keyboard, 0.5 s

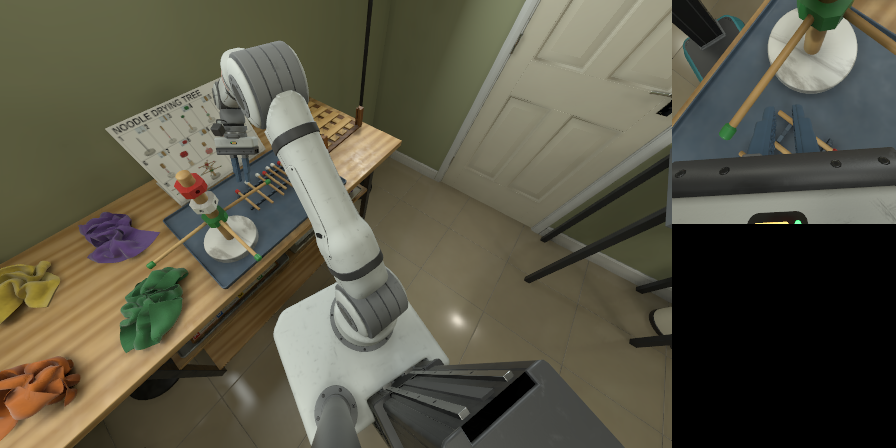R -294 514 512, 0 85 -53, -100 0 -1, 17. Base. Camera 673, 0 84 55, 100 0 0

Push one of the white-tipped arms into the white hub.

> d7 f76 w46 q40
